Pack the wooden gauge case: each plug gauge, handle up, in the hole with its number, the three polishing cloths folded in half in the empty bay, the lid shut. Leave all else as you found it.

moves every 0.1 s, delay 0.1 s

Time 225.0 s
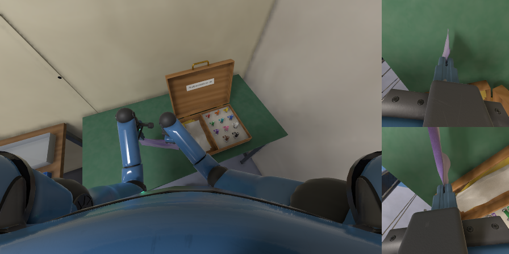C562 R476687327501600502513498599002e529647269 L429688333500600502513498599002e443654257 E500560

R516497499504509499500 L518497513504508499500
R519496499505510499500 L522496516506510498500
R521496500506511499500 L525495518506512498500
R521497500506512498500 L526495518506512498500
R520497500506512497500 L527496518506512498500
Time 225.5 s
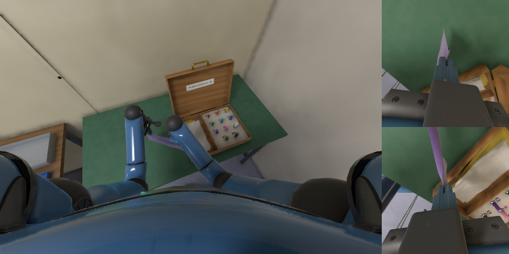C562 R486686327504599512533487594002e535650264 L442686342504599512533488594002e445653260 E500560

R519496500506512497500 L527496518506512498500
R519496500505512497500 L527496518506512497500
R519497500505513497500 L528497519505513497500
R518497501505513497500 L528498519505513497500
R517498501504512497500 L528497518504513497500
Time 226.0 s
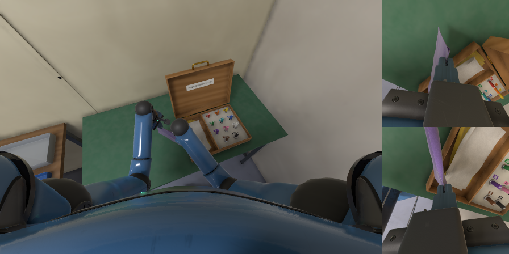C562 R497684327513597520553476581002e539652259 L457684353513597519553477581002e447652265 E500560

R517498501504512497500 L528498517504512497500
R516498501504513497500 L529498518504512497500
R516498502503513497500 L530498517504513497500
R516499502503513497500 L530497517504513496500
R516499502503513496500 L530498517503513496500
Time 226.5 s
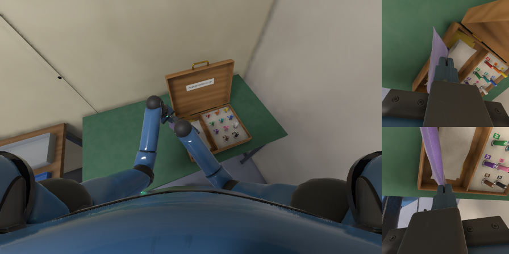C562 R505683328522595522568469566002e541653258 L472683362522595521568469566002e450649273 E500560

R515498503503513496500 L531498516503513496500
R514498504503512496500 L531497516503512496500
R515498504503512496500 L531497516503512496500
R517499505503511497500 L531498515503511496500
R519500507502509497500 L531499513502509497500
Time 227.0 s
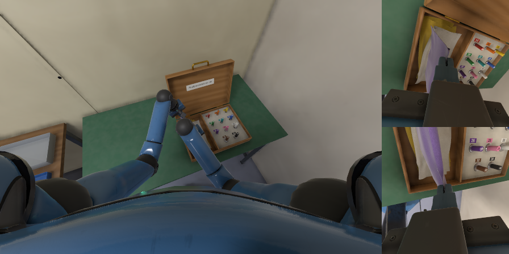C562 R513682331533592520579461547002e541653259 L489682371534592519579461547002e454645283 E500560

R522499508501507498500 L531499513502507498500
R524498508500505498500 L531498513501504499500
R526499509500503499500 L531499512501503499500
R527499510500502499500 L530499512501503499500
R526499510501503499500 L530499512501503499500
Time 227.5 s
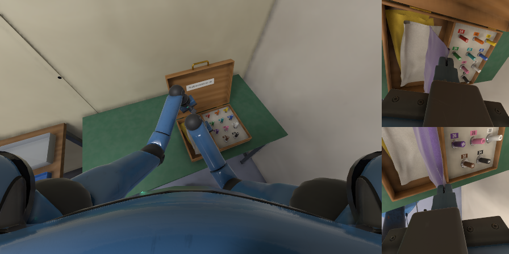C562 R527682336538591518582458540002e544653260 L506682378538591518582459539002e461638292 E500560

R526500510501503499500 L530499512500502499500
R526500510500502499500 L529500512500502499500
R524500509500502499500 L527499511501502499500
R520500508501502499500 L523499509501502499500
R515499505501502499500 L518499506
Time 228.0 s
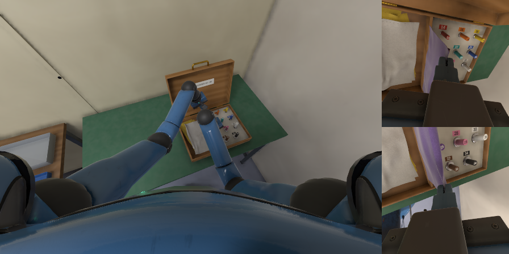C562 R540682341539590517583457536002e546653261 L522682384540590516583457535002e469629300 E500560

R510499503 L512499504501501500500
R505499502 L505499502
hold
hold
hold
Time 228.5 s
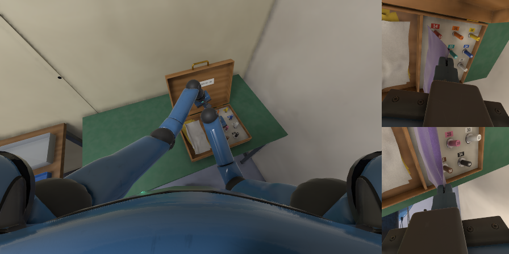C562 R543682343540590517583456534002e547653261 L525682386540590517583457534002e471627302 E500560

R500502499 L500502500
R500505499 L501505500500500499500
R501508499 L501507500
R501510499 L500509500
R500512499 L499512500
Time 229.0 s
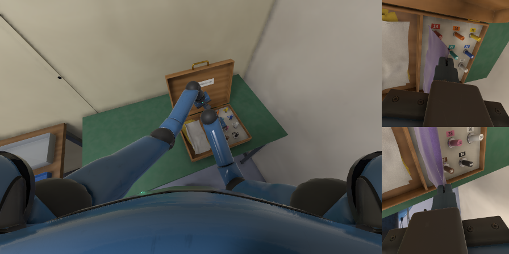C562 R543685342540590517583456535002e547653260 L525685386541590516583456534002e471627302 E500560

R499513499 L499513500
R495511498 L496511499
R492509496 L492508497
R490507495 L489507495
R488506494 L487507494
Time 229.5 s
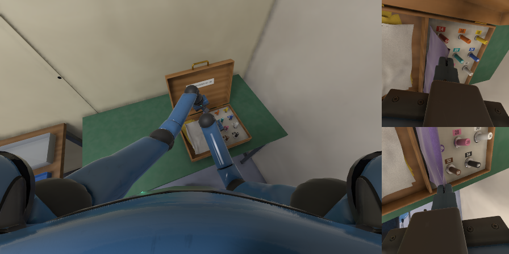C562 R540691341540590517583456534002e547653259 L522691384541590517583456534002e469629301 E500560

R487506494 L487506495
R487506494 L487506495
R487506494 L487506495
R488506494 L488506495
R488507495499501500500 L488506496
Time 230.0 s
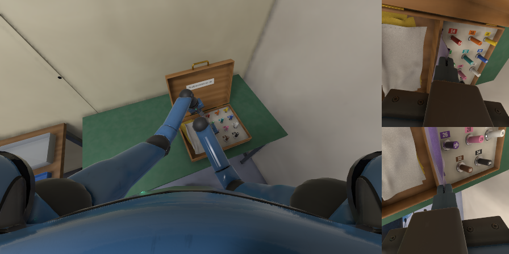C562 R533695338540590517583456534002e546653258 L515695382541590517583456534002e465634297 E500560

R488507495 L488507495
R489508495500500501500 L488508495500500501500
R489509495 L488509496
R489509495499500501500 L489509496499500501500
R489508495499500501500 L489509496
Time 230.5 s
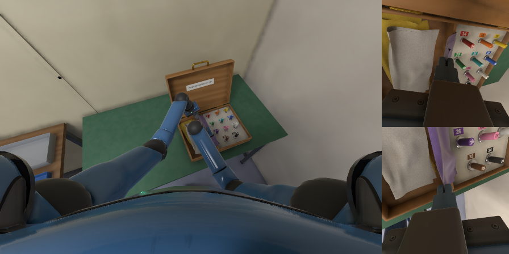C562 R527699336539591516584457535002e545653258 L509699379540590516583457535002e462637294 E500560

R489509495 L489509496500500501500
R489509495500500501500 L489509496
R489509495499500502500 L489509496500500501500
R489509495 L489509496500500502500
R490509495 L489509495
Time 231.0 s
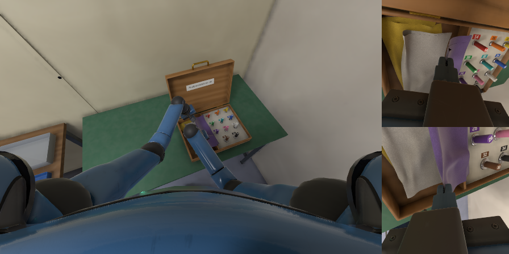C562 R520705333538591515584460535002e543653258 L502705376538591515584459535002e460639291 E500560

R490509495500500502500 L489509495500500501500
R489509495 L489509496499500501500
R489509495499500501500 L489509496499500502500
R489509496499500501500 L489509496
R489509496499500502500 L489510496500500502500
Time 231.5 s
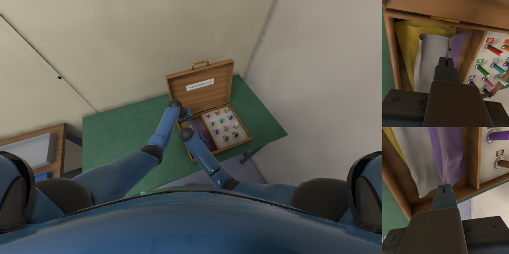C562 R514710330536592514585462535002e542653258 L497710374536592514585462535002e457641289 E500560

R490509495 L489510496
R490509495499500502500 L489509496499500502500
R489509495499500503500 L489509496499500502500
R490510495 L490509496500500502500
R491509496499500502500 L491508496500500502500
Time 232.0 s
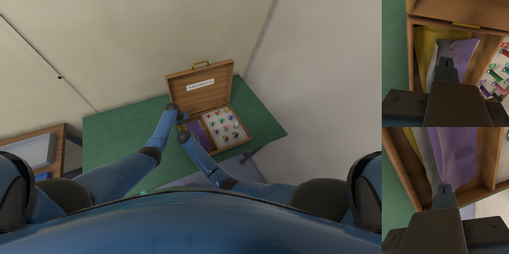C562 R508716328532594513587466536002e540653259 L490716371532594513587465536002e456642288 E500560

R492507496 L492507497499500502500
R494505497499500501500 L494506498
R496504498 L496504499500500501500
R498502499500501501500 L497501499
hold
